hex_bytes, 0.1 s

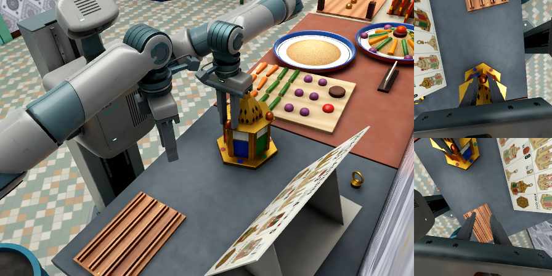R -132 554 583, 0 100 0, 35 0 -94, 42. L 12 644 777, 0 100 0, -79 0 62, 28. Base. Camera 794, -5 67 74, 100 8 0

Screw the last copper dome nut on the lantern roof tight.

800800800800800800AB28008008008017FC63CC8D800800800
